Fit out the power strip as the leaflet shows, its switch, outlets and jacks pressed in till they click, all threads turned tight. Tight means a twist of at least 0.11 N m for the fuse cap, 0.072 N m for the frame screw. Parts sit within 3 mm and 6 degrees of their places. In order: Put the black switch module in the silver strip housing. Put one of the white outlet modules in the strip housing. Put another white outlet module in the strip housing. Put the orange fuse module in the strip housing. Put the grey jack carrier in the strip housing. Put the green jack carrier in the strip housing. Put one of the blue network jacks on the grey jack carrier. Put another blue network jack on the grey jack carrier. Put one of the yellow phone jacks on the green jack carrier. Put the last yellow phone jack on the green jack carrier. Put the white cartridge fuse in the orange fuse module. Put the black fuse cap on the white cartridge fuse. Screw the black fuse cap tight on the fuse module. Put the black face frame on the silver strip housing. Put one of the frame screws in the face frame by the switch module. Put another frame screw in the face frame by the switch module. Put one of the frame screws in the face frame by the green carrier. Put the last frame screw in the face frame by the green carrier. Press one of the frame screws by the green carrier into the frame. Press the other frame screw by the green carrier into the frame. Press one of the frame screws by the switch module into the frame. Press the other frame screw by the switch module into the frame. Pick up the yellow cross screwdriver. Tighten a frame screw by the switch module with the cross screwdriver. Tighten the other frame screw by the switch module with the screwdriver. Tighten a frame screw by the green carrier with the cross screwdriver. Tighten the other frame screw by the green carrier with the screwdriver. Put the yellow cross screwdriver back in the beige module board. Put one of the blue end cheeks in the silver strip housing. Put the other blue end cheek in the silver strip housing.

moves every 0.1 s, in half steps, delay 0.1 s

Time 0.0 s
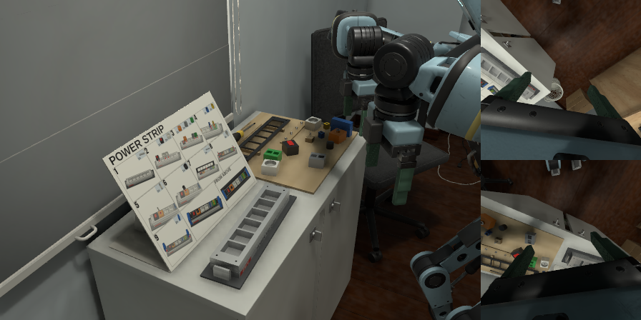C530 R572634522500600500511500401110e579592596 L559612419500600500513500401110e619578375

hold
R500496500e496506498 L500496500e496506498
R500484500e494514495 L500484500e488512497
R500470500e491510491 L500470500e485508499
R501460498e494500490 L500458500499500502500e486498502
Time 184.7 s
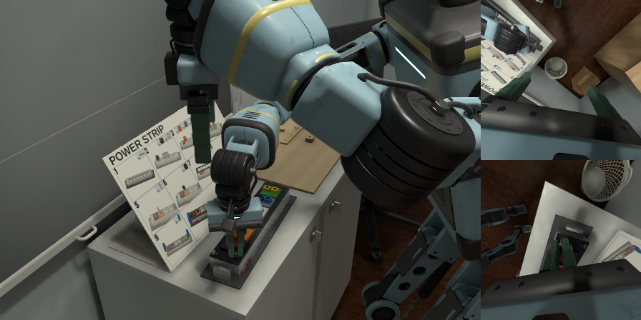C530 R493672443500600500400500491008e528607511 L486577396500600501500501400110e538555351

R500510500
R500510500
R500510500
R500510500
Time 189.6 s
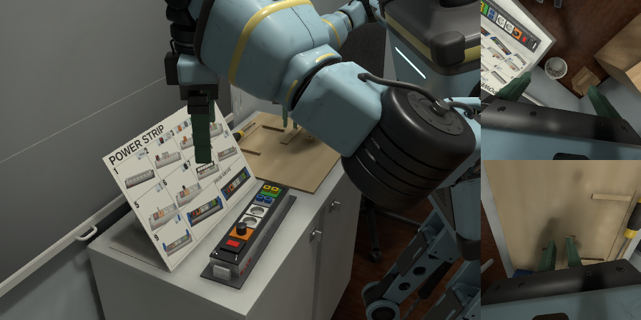C530 R539665587501600500403501523020e601575608 L486577396500600501500501400110e538555351

R534500603500496500500e541478498
R533504601500496500500
R529512587500496500500
R520526559
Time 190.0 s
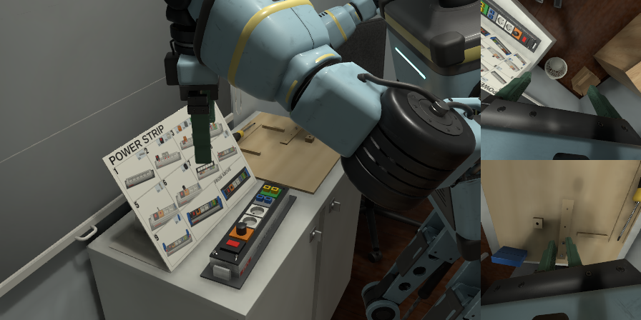C530 R546666609500600499402500521020e610570608 L486577396500600501500501400110e538555351

R509534527
R503528508
R501518503
R500510500
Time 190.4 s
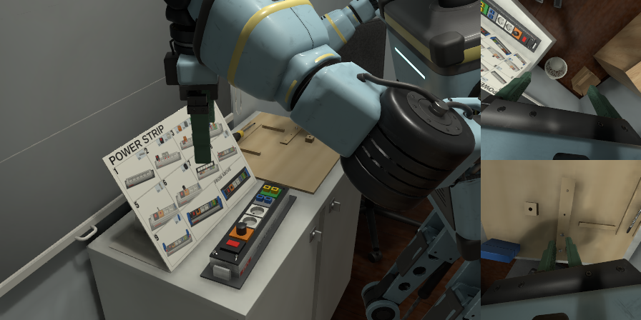C530 R548672615500600499402501520020e608571608 L485577396500600501500501400110e538555351

hold
R500502500
hold
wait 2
R497522501502500501500
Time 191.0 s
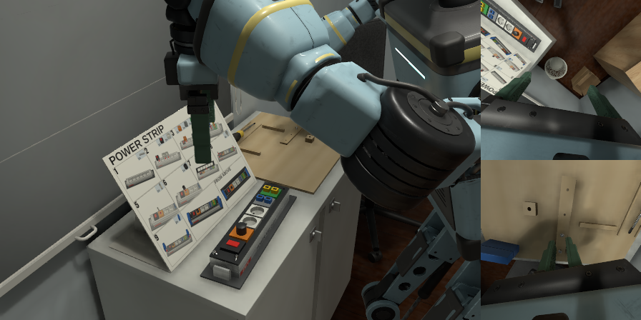C530 R548673615500600500402500520020e608571608 L486577396500600501500501400110e538555351

R496546503
R497548501
R497538501
R500522500
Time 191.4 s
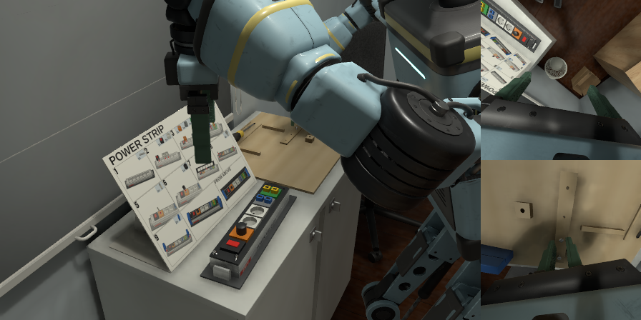C530 R548680616500600500402500520020e604575608 L485577396500600501500501400110e538555351

hold
hold
R500500500500500500480
hold
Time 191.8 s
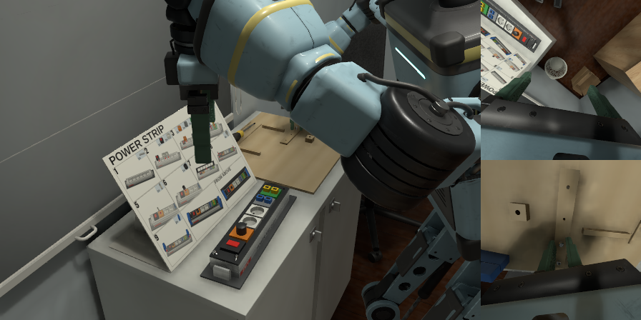C530 R548683616500600500402500520020e603576608 L486577396500600501500501400110e538555351

hold
hold
R500494500
R499472502
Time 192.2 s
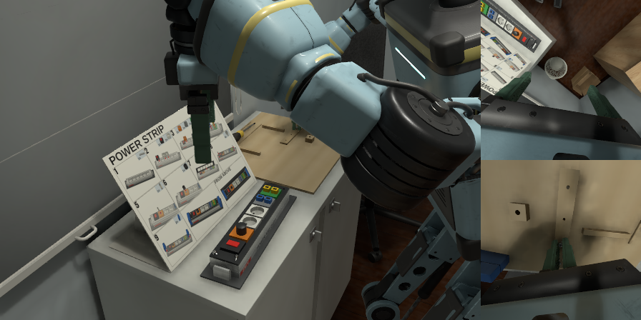C530 R547683616500600500402500520008e603576608 L486577396500600501500501400110e538555351

R499446502
R500418496
R494408484
R483434452500496500500
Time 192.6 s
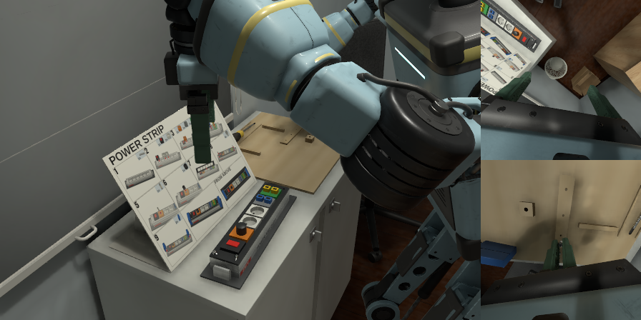C530 R547672615500600501402500520008e608571608 L486577396500600501500501400110e538555351

R471468417500492500500
R465488398500490500500
R464498396498490499500
R465502394498492499500
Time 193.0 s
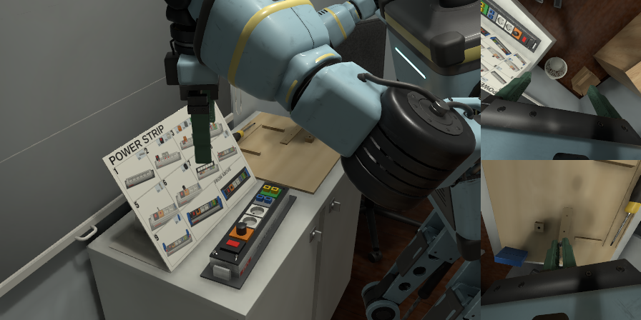C530 R542662600500600501401500515008e608569608 L486577396500600501500501400110e538555351

R465500394500492500500
R464500396500492500500
R465500394499490502500
R464500396499490502500e430544488
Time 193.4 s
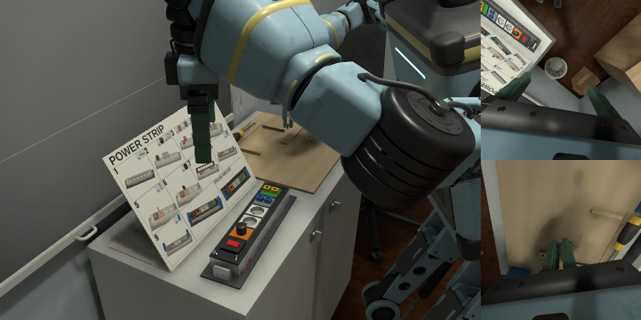C530 R535662576500600501400500509008e597578608 L486577396500600501500501400110e538555351

R465500394500492500500
R464500396500492500500
R465502394498492499500
R465500394500490500500
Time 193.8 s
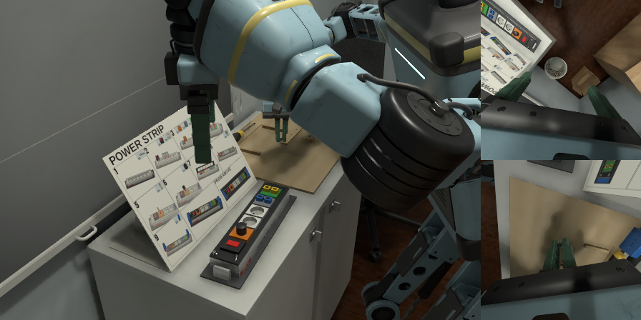C530 R527662553500600501400500502008e580588604 L486577396500600501500500400110e538555351

R467500395500490500500
R467500395499492502500
R467502399499492502500
R472514420500492500500
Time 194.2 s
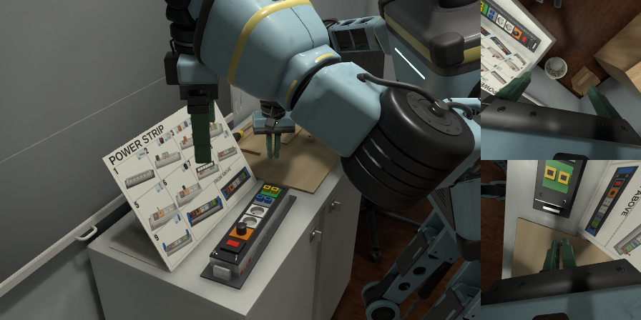C530 R519663530500600501400500495008e561599593 L486577396500600500500500400110e538555351

R481528442e457522455
R491530469
R496524489
R501520498
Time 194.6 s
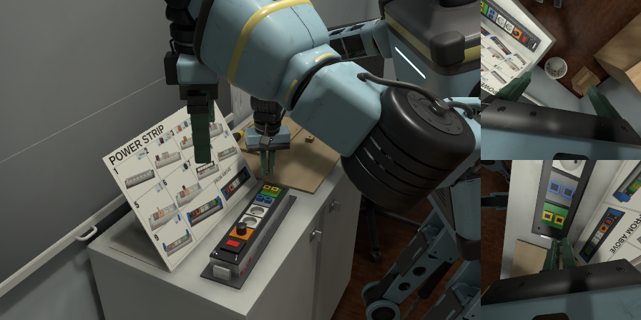C530 R515667517500600501400500491008e551604583 L485577396500600501500501400110e538555351

R500512500
hold
R500502500
R500502500
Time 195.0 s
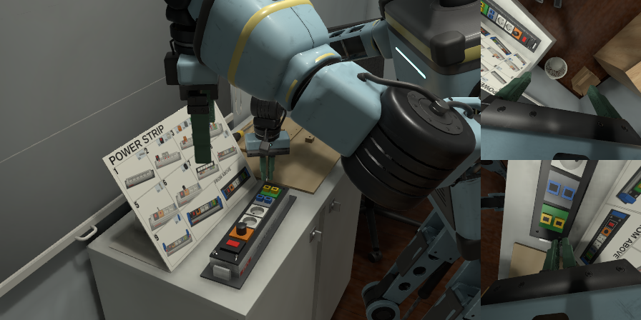C530 R515670516500600501400500491008e552605582 L486577396500600501500501400110e538555351

hold
hold
hold
R504500497498498499500
R505502494
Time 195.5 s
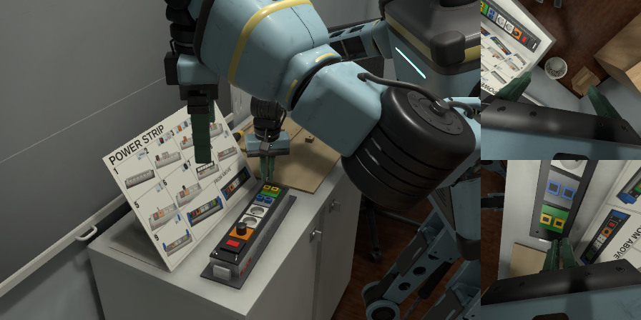C530 R515670516500600501400500491008e552606582 L486577396500600501500501400110e538555351

R504508495
R501514498
R500514500
R500512500
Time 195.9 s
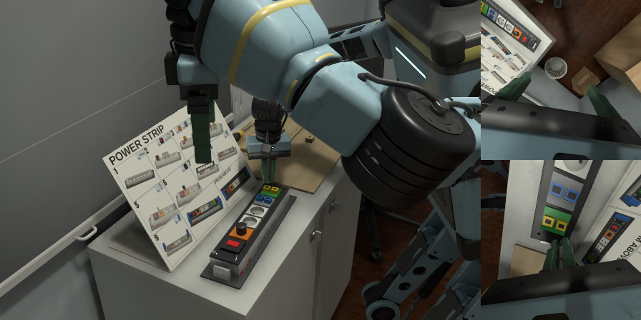C530 R516672516500600500400500490008e552607582 L486577396500600501500501400110e538555351

R499512502
R499512502
R500514500
hold
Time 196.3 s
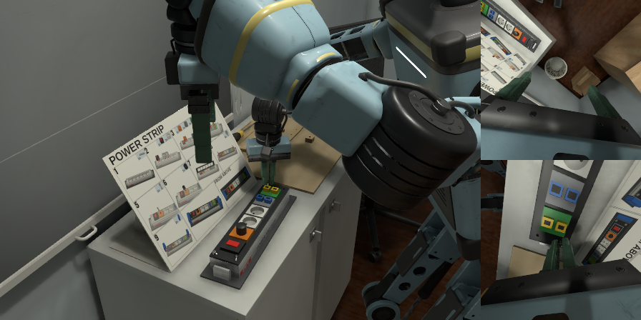C530 R515673516500600500400500490008e552607582 L486577396500600501500501400110e538555351

hold
hold
R502508501
R502504501
R499502502
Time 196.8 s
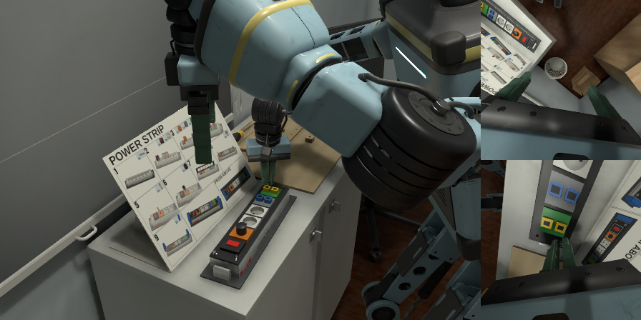C530 R515673516500600500400500490008e552607582 L486577396500600501500501400110e538555351

hold
R500502500
hold
R503502499
hold
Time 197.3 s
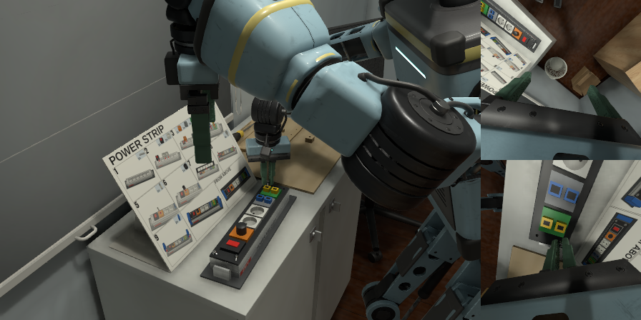C530 R515673516500600500400500490008e552607582 L486577396500600501500501400110e538555351

R502502501
hold
R501502503
hold
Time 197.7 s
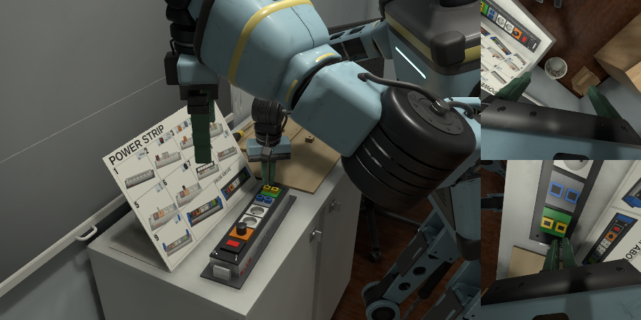C530 R516673515500600500400500490008e552607582 L486577396500600501500501400110e538555351

hold
R499502502
R497502501
hold
R500504500
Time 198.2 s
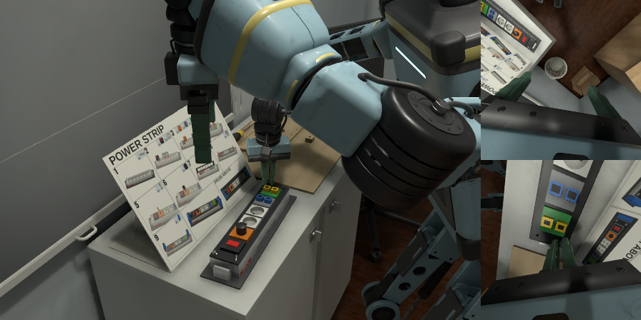C530 R515673516500600500400500490008e552607582 L486577396500600501500501400110e538555351

R500506500
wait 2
R500504500
R500502500
hold
R498502499
hold
R499502497
R501502498
R503502499
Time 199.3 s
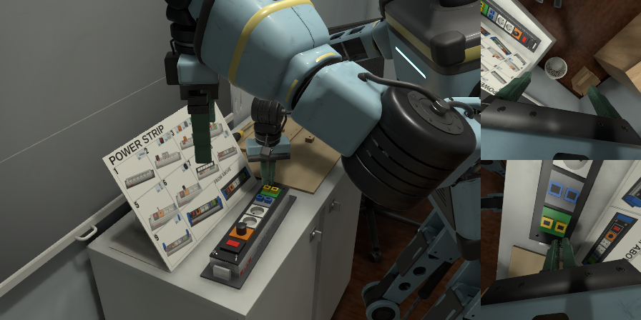C530 R515673516500600500400500490008e552607582 L486577396500600501500501400110e538555351

R504502500
R504502502
R501502503
R498502504
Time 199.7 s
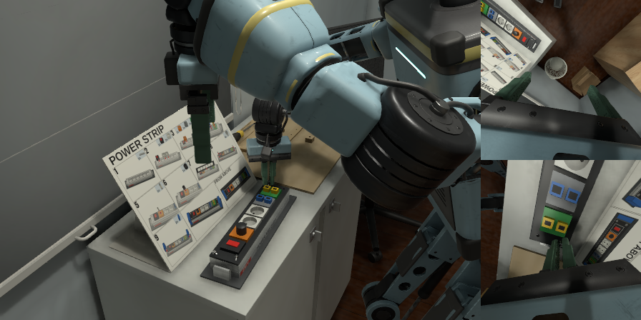C530 R516673516500600500400500490008e552607582 L486577396500600501500501400110e538555351

hold
R496502503
R496502500
R496502498
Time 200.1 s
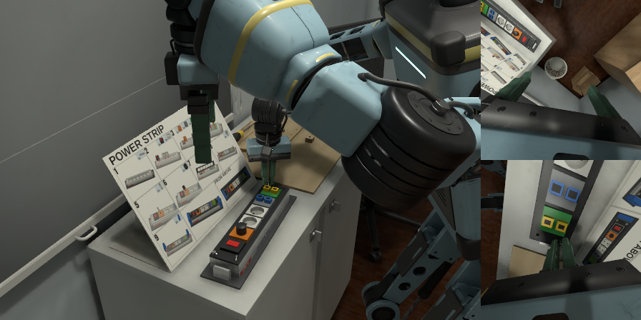C530 R516673516500600500400500490008e552607582 L486577396500600501500501400110e538555351

R499502497
R503504499
hold
hold
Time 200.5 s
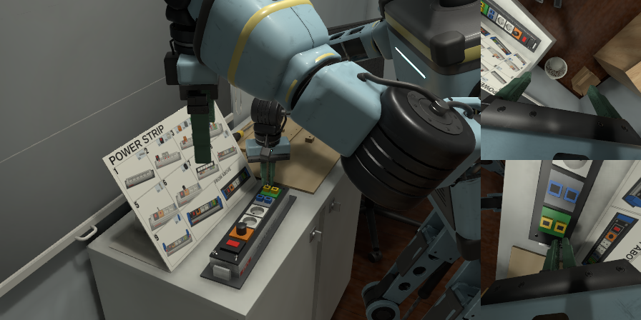C530 R515674516500600500400500490008e552607582 L486577396500600501500501400110e538555351

hold
R500500500500530500500
R500500500500558500500
R500500500500566500500
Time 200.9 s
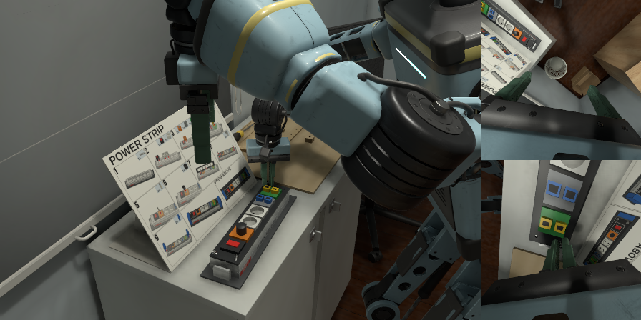C530 R515674516500600500400500500008e552608582 L486577396500600501500501400110e538555351

R497500501500564500500
R497500501500540500500
R500500500
hold
